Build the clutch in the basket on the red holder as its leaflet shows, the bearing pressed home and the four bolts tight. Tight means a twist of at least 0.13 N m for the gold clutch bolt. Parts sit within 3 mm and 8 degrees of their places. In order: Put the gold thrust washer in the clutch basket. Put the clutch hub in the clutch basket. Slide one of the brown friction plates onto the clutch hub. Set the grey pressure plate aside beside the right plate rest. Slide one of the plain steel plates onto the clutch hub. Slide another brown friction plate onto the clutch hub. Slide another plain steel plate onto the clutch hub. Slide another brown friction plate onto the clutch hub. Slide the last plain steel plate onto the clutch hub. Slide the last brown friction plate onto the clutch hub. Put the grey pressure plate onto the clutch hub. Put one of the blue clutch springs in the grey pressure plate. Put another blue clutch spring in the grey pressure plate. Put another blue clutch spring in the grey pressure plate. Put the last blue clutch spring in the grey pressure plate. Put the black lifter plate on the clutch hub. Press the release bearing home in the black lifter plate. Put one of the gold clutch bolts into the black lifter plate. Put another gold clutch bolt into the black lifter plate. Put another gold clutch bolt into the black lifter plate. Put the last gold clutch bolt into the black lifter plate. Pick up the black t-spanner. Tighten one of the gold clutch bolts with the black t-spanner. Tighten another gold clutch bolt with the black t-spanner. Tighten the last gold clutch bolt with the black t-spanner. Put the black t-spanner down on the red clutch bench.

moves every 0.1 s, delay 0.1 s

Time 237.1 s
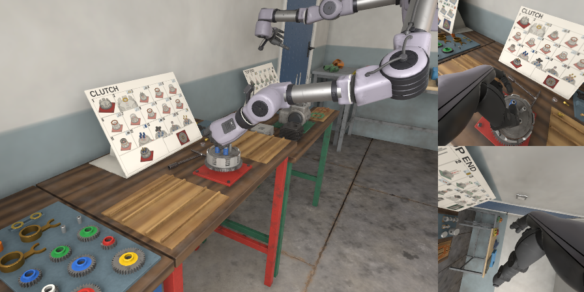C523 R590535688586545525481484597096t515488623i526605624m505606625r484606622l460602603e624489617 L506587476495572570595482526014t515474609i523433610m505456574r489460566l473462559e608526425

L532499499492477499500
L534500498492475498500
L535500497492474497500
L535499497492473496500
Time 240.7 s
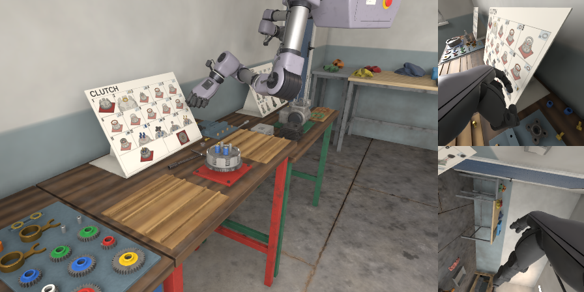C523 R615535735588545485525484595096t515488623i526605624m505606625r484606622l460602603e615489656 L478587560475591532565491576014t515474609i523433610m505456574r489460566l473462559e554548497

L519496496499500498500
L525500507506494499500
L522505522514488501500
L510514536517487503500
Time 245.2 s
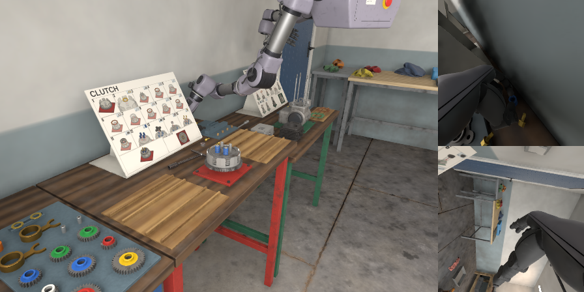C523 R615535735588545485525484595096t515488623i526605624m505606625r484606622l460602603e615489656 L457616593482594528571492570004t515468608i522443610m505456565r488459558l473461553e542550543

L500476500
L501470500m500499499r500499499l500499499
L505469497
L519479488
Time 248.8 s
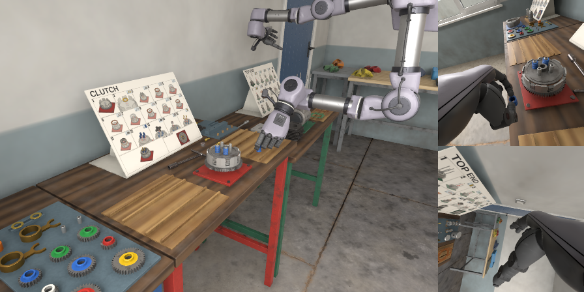C523 R580535685586545525480484597096t515488623i526605624m505606625r484606622l460602603e614489614 L537600484471594518533492594004t514468608i522443610m505455562r488457556l472460551e634555467

L480488498500493501500
L468481497501490501500
L462478497501487501500
L459478497500486501500
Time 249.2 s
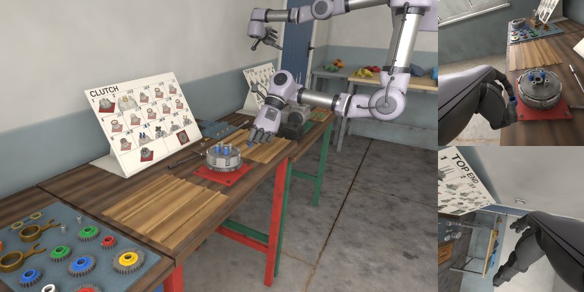C523 R580535685586545525480484597096t515488623i526605624m505606625r484606622l460602603e614489614 L527594483468594515522492597004t514468608i522443610m505455562r488457556l472460551e625555468

L461482497500487501500t503491496i499509494
L473496498500491501500
L488510499500496500500
L498511500500498500500
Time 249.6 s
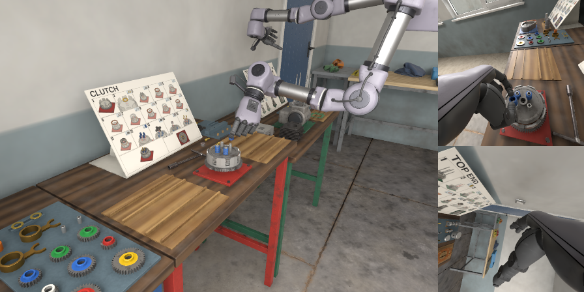C523 R580535685586545525480484597096t515488623i526605624m505606625r484606622l460602603e614489614 L513589482465593510506491599005t515468608i522443610m505455562r488457556l472460551e608553472

L500504500
hold
hold
hold
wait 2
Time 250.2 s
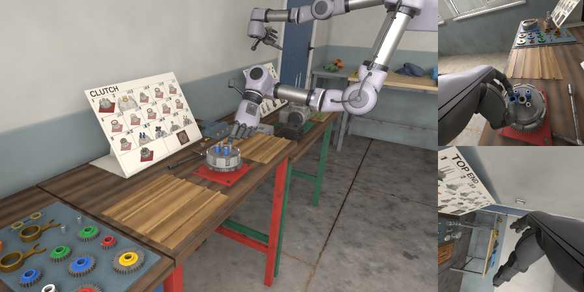C523 R580535685586545525480484597096t515488623i526605624m505606625r484606622l460602603e614489614 L513591482465593510505491600005t515468609i522443610m505455562r488457556l472460551e607553473

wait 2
L500501500500501501500
L500501500500501503500
L501502500
L501504500501500501500
L500505500
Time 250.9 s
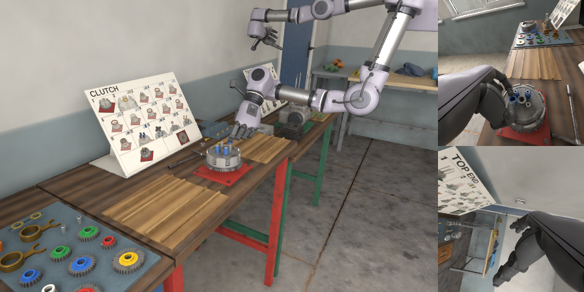C523 R580535685586545525480484597096t515488623i526605624m505606625r484606622l460602603e614489614 L513592482462592510506492599005t515468609i522443610m505455562r488457556l472460551e608553473

L500505500
L500506500
L500506500
L500505500
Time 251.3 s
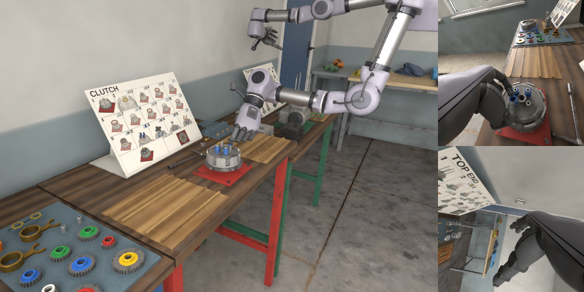C523 R580535685586545525480484597096t515488623i526605624m505606625r484606622l460602603e614489614 L513594482462592511506491599005t515469608i522444610m505455562r488457556l472460551e609553473

L500505500t502492497i499507495
L500504500t502495498i499505497
Li500504498m500500501r500500501
Lm500500502l500500501
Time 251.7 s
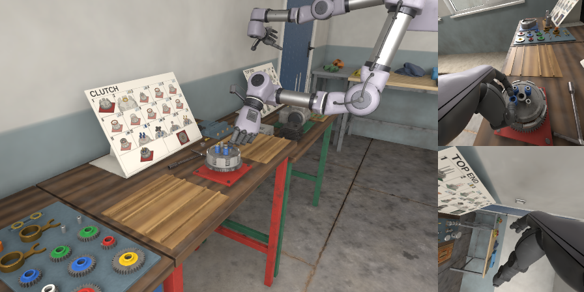C523 R580535685586545525480484597096t515488623i526605624m505606625r484606622l460602603e614489614 L513596482462592511506491599005t515469608i522443610m505455562r488457556l472460551e609553473

hold
Lm500501501r500500501
Lt501498500i500502499
Lt499500500i500501500m500500499r500500499l500500499
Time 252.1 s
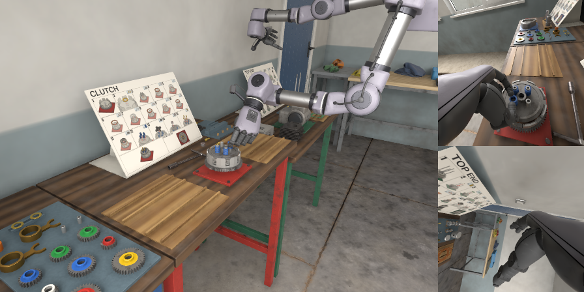C523 R580535685586545525480484597096t515488623i526605624m505606625r484606622l460602603e614489614 L513596482462592511506491599005t516469609i522443610m505456564r488457557l472460552e609553473

Lt500501500i500499500r500500499
hold
Lt500501500i500498500
Lt500502500i500498500
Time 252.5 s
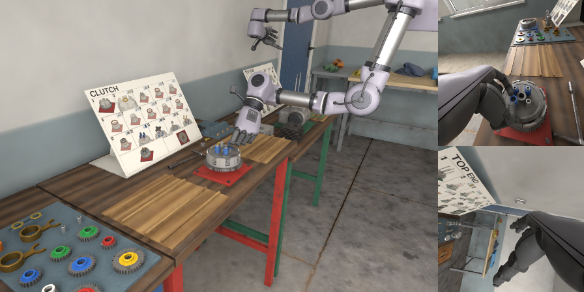C523 R580535685586545525480484597096t515488623i526605624m505606625r484606622l460602603e614489614 L513596482462592511506491599006t515470609i522442610m505455563r488457556l472460551e609553473

Lt500505500i500495500m500500501r500500501l500500501
Li500493500m500501505r500502505l500501504
Lt500502500m500501507r500502506l500501504
Lt500499500m500501507r500502506l500501505
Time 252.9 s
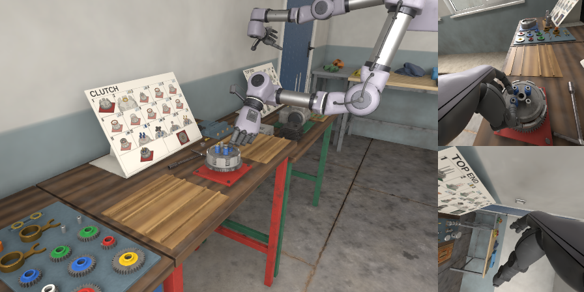C523 R580535685586545525480484597096t515488623i526605624m505606625r484606622l460602603e614489614 L513596482462592511506491599013t515474609i522436610m505456567r488459559l473461553e609553473

Lm500500505r500501505l500501504
Lm500500504l500501504
hold
hold
L500491500t500501500i500499500
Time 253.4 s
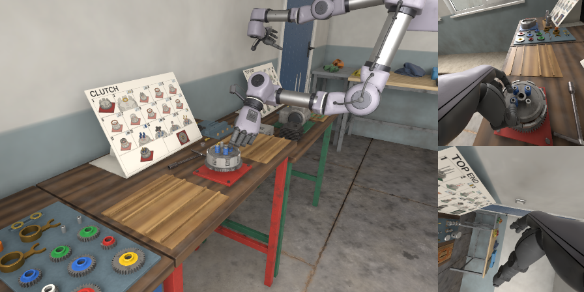C523 R580535685586545525480484597096t515488623i526605624m505606625r484606622l460602603e614489614 L513596482462592511506491599013t515473609i523434610m505457574r489460565l473462559e609553473

L500480501
L500469500
L500461500
L499456500
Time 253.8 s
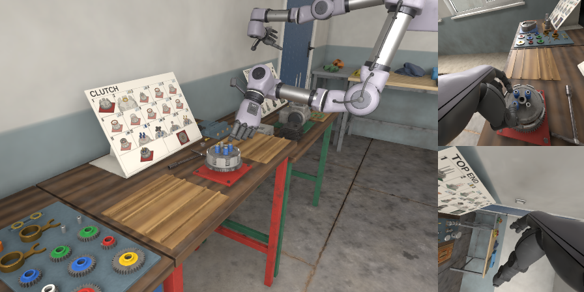C523 R580535685586545525480484597096t515488623i526605624m505606625r484606622l460602603e614489614 L513588482462592511506491599014t515474609i523433610m505457574r489460566l473462559e608553472

L499456500
L500464500
L500473500
L500487500
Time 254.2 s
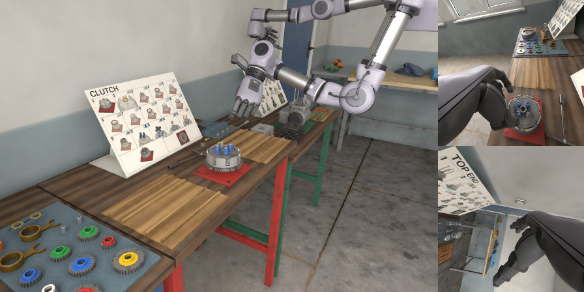C523 R580535685586545525480484597096t515488623i526605624m505606625r484606622l460602603e614489614 L513570482462592511506491599014t515474609i523433610m505457574r489460566l473462559e603552471

hold
hold
hold
B503500496
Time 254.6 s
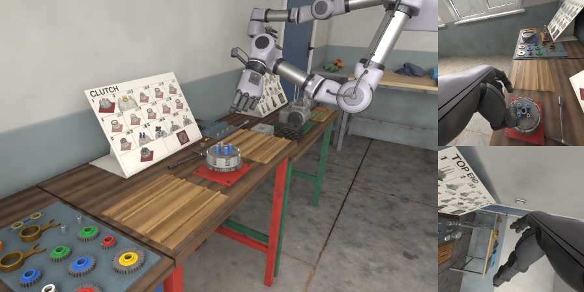C523 R580535685586545525480484597096t515488623i526605624m505606625r484606622l460602603e614489614 L513567482462592511506491599014t515474609i523433610m505457574r489460566l473462559e602551471

B512501485
B525502470
B537502456
B548502443
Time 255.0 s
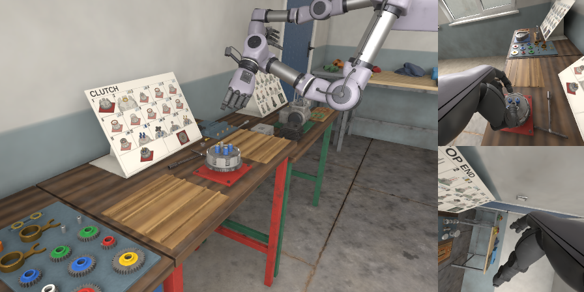C523 R584535693587545520486484598096t515488623i526605624m505606625r484606622l460602603e614489619 L505567494463592513512491599014t515474609i523433610m505456574r489460566l473462559e596551477

B555502434
B558502429
B559501428
B556501432
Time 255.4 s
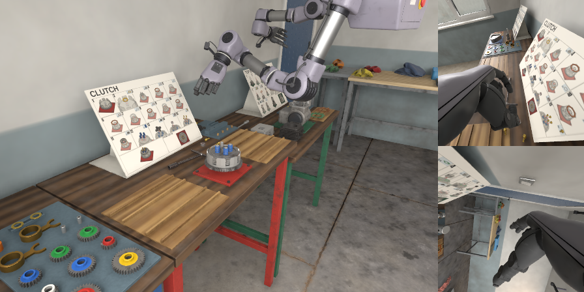C523 R599535719589545502506484598096t515488623i526605624m505606625r484606622l460602603e614489639 L482567540466592520531491595014t515474609i523433610m505456574r489460566l473462559e569551503

B551501438
B542502449
B529502464
B517501478
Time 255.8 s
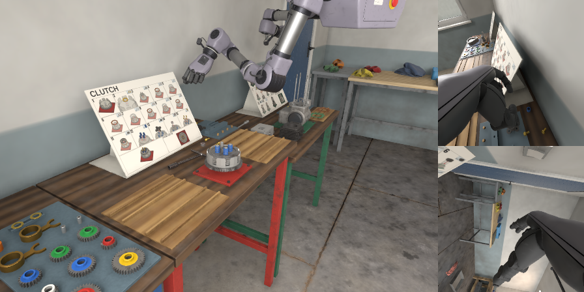C523 R617535739588545487523483596096t515488623i526605624m505606625r484606622l460602603e618489659 L471567583470592526547491588014t515474609i523433610m505456574r489460566l473462559e549551533

hold
hold
hold
hold
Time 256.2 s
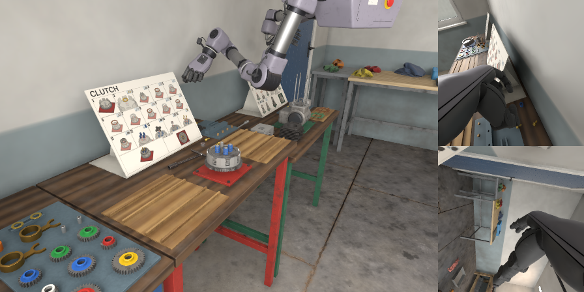C523 R620535741588545484525484595096t515488623i526605624m505606625r484606622l460602603e620489662 L470567588471592526549491587014t515474609i523433610m505456574r489460566l473462559e546551540

hold
hold
hold
L502505495495504501500
L506511491490509502500
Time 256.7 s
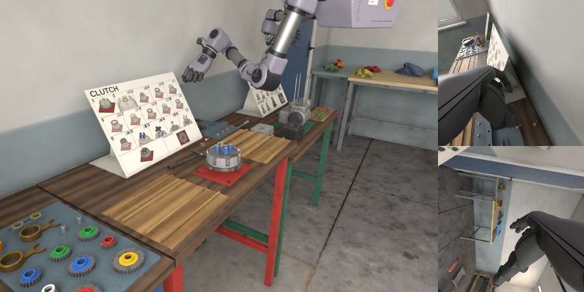C523 R620535741588545485525484595096t515488623i526605624m505606625r484606622l460602603e620489662 L470567588471592526549491586014t515474609i523433610m505456574r489460566l473462559e546551539

L516518493487515503500
L524525500487520503500
L522534510491521500500
L512541517495519496500
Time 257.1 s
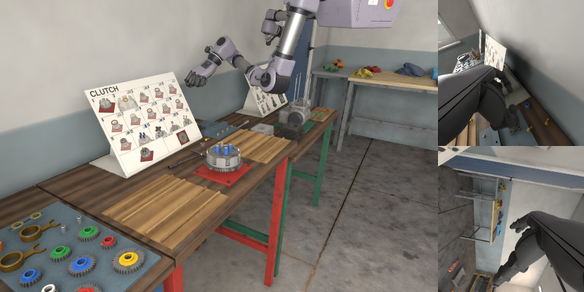C523 R620535741588545485525484595096t515488623i526605624m505606625r484606622l460602603e620489662 L476574586472595516567507574014t515474609i523433610m505456574r489460566l473462559e557554536

L495544518494516492500
L481544512492513490500
L470541503489510489500
L465538493487508489500
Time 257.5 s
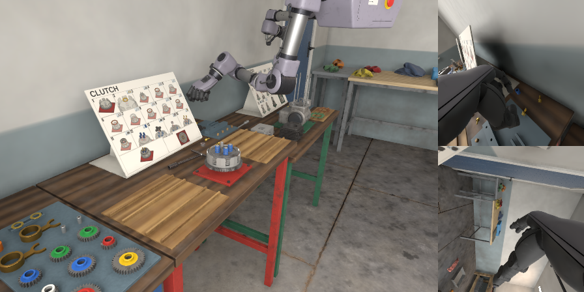C523 R620535741588545485525484595096t515488623i526605624m505606625r484606622l460602603e620489662 L476593592486598511583506555014t515474609i523433610m505456574r489460566l473462559e558554538

L463530485486506489500
L464524479486505490500
L471515479489503492500
L480509483492502494500
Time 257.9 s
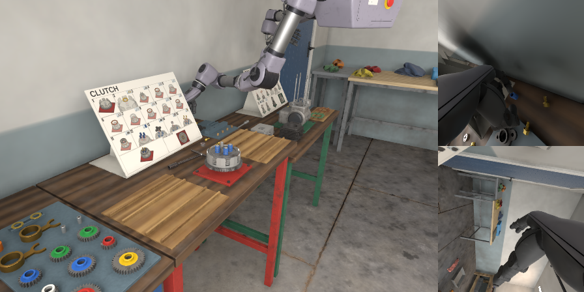C523 R620535741588545485525484595096t515488623i526605624m505606625r484606622l460602603e620489662 L462608586502600491589502545014t515474609i523433610m505456574r489460566l473462559e543550545

L489504490495501497500
hold
hold
hold
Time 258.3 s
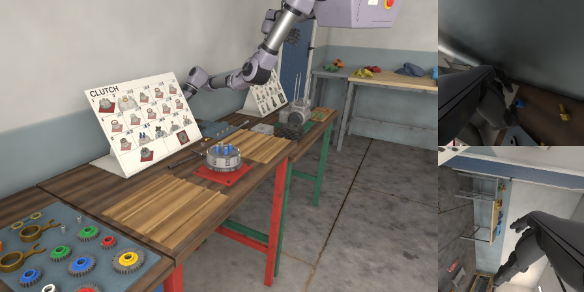C523 R620535741588545485525484595096t515488623i526605624m505606625r484606622l460602603e620489662 L457610581508598483590500543014t515474609i523433610m505456574r489460566l473462559e537547547

hold
hold
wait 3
L501508499499500500500
L501515498
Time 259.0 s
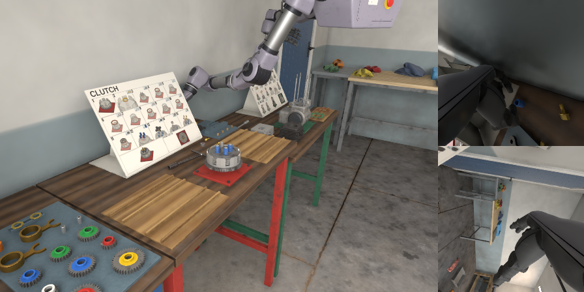C523 R620535741588545485525484595096t515488623i526605624m505606625r484606622l460602603e620489662 L457610581507598483590501543014t515474609i523433610m505456574r489460566l473462559e537547547

L501516498499499500500
L501512498
L500507499500500500500
L500505499
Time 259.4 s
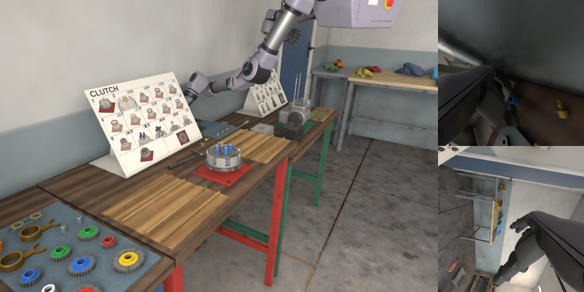C523 R620535741588545485525484595096t515488623i526605624m505606625r484606622l460602603e620489662 L457616580508598482590501544014t515474609i523433610m505456574r489460566l473462559e538547550

hold
hold
hold
Lt500496500i500504500
Lt500494500i499506500
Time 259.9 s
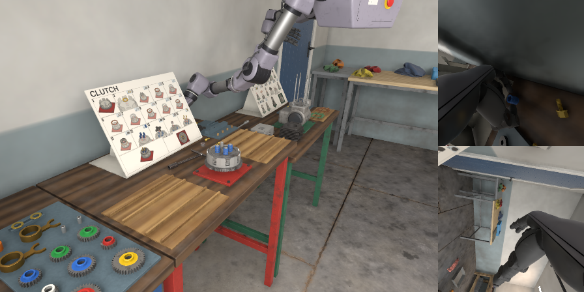C523 R620535741588545485525484595096t515488623i526605624m505606625r484606622l460602603e620489662 L457617580508598482590501544014t515474609i523433610m505456574r489460566l473462559e538547550

hold
Li499506499
Li499506499
Lt500499500i500503500
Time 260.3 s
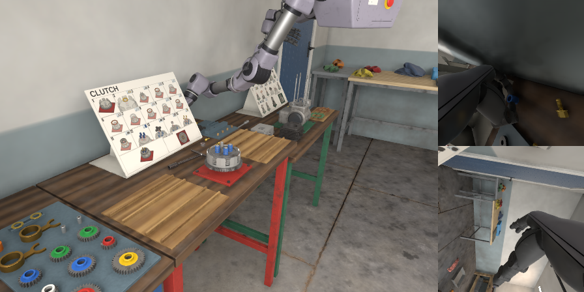C523 R620535741588545485525484595096t515488623i526605624m505606625r484606622l460602603e620489662 L457617580508598482590501544005t515468609i522441610m505456574r489460566l473462559e538547550

Lt501500498i500502498
Lt501496497i500504497m500500497r500499498l500500498
Lt501493496i499507495r500500497
Li500506497m500500497r500500497l500500497
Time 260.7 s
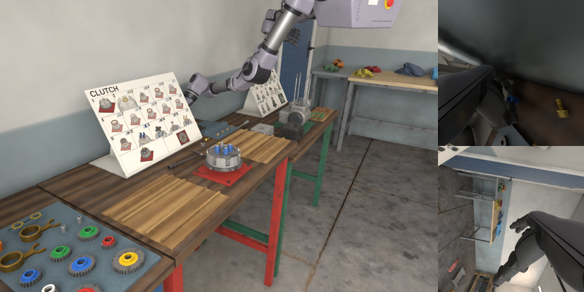C523 R620535741588545485525484595096t515488623i526605624m505606625r484606622l460602603e620489662 L457617580508598482590501544004t516468608i522442609m505456573r489460564l473462558e538547550

Lt501492498i499508497m500500497r500500497
Lm500500497r500500497l500500498
Lm500500497r500500497l500500498
Li499508495m500500497r500499497l500500498
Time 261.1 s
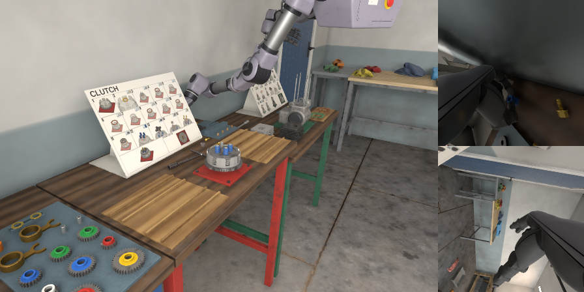C523 R620535741588545485525484595096t515488623i526605624m505606625r484606622l460602603e620489662 L457617580508598482590501544004t515468608i522443610m505456569r489460561l473462556e538547550

hold
L500497500m500500497r500499498l500499498
L500492500
L499484499m500500497r500499498l500499498
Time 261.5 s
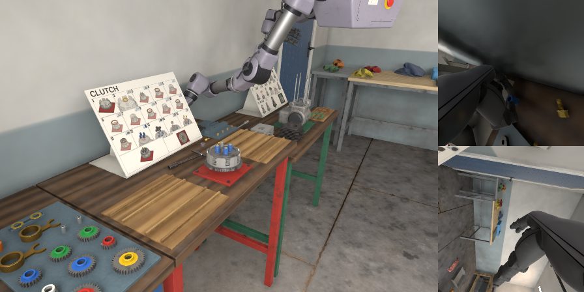C523 R620535741588545485525484595096t515488623i526605624m505606625r484606622l460602603e620489662 L457616580508598482590501544004t515468608i522443610m505456565r488459558l473462553e538547550

L499476499
L504474503500504500500
L512480510501510500500m500499499r500499499l500499499
L522483514502518501500
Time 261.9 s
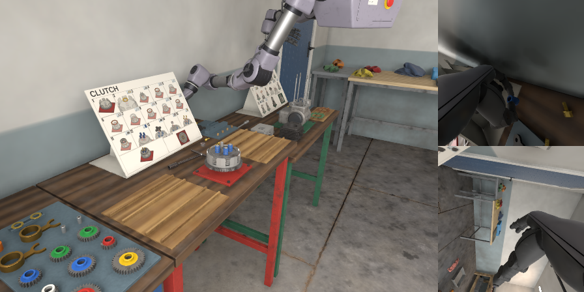C523 R620535741588545485525484595096t515488623i526605624m505606625r484606622l460602603e620489662 L458607581507598482592501540004t515468608i522443610m505456563r488458556l472461552e538548545

L531480516503525503500
L534474512503530505500
L533467507504532508500
L529461501505532510500
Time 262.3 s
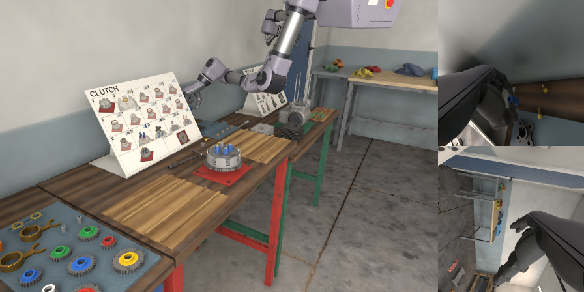C523 R620535741588545484525484595096t515488623i526605624m505606625r484606622l460602603e620490662 L471596587494599486600506502004t515468608i522443610m505455562r488457555l472460551e550552534

L526459496506532511500
L525458495506533510500
L526462496506532508500
L528470497505533504500
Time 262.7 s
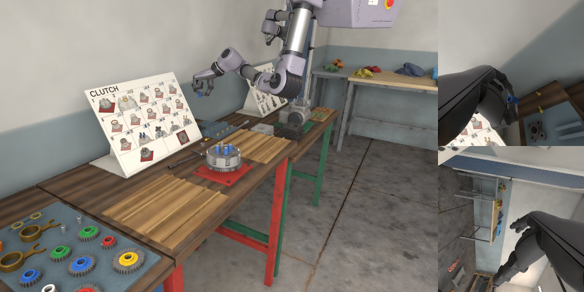C523 R620535741588545484525484595096t515488623i526605624m505606625r484606622l460602603e620490662 L481579586475597501588523458004t515468608i522443610m505455562r488457555l472460551e558551510

L531484497503533499500
L530501491499531492500
L524519482493525486500
L515527477490518484500
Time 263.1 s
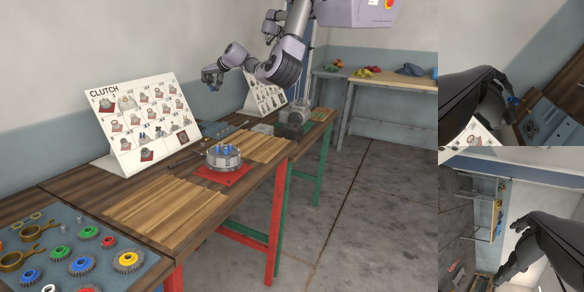C523 R620535741588545484525484595096t515488623i526605624m505606625r484606622l460602603e620490662 L494575583483598511561520424004t515468608i522443610m505455562r488457555l472460551e549535485

L506526478490510487500
L500517484493504492500
L499508493497501496500
L499502498
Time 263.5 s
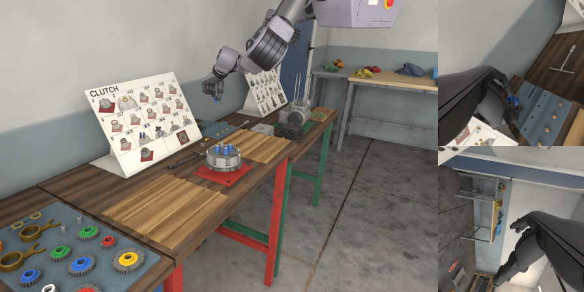C523 R620535741588545484525484595096t515488623i526605624m505606625r484606622l460602603e620490662 L498584575499600501552501415004t515468608i522443610m505455562r488457555l472460551e535520477

L500500500
hold
B496500505
B485498517
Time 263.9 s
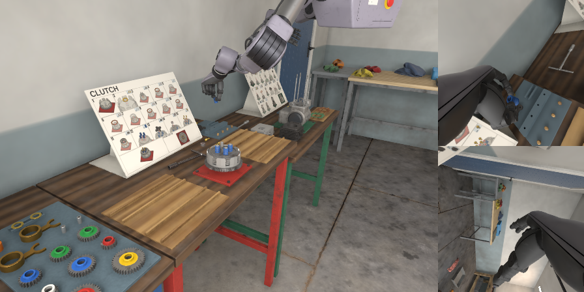C523 R620535741588545485525484595096t515488623i526605624m505606625r484606622l460602603e620489662 L498584574500600500553501415004t515468608i522443610m505455562r488457555l472460551e534519477

B470496535
B457494550
B449492560
B447491563
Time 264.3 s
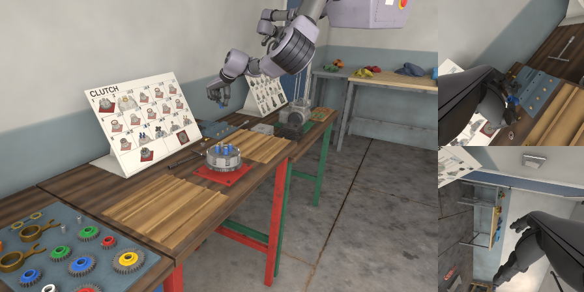C523 R608535728589545495514484598096t515488623i526605624m505606625r484606622l460602603e617490652 L505584548500600500562500422004t515468608i522443610m505455562r488457555l472460551e549519460

B449492561
B455493553
B468496538
B484498520
